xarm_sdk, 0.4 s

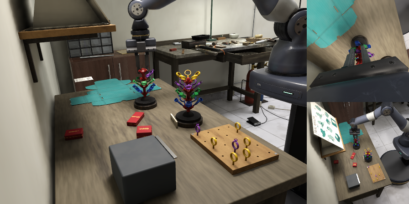R 552 -273 937, 1 1 -100, -92 40 0, 21. Base. Camera 917 552 1151, -41 -84 -36, -89 46 -6
arm.set_servo_cartesian([551.7, -272.6, 937.4, -180.0, 0.9, -113.5])
arm.set_gripper_position(164)
base.move(0.0, 0.0, 0.0)

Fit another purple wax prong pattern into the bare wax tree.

arm.set_servo_cartesian([552.3, -270.7, 935.7, -179.9, 1.0, -113.5])
arm.set_gripper_position(156)
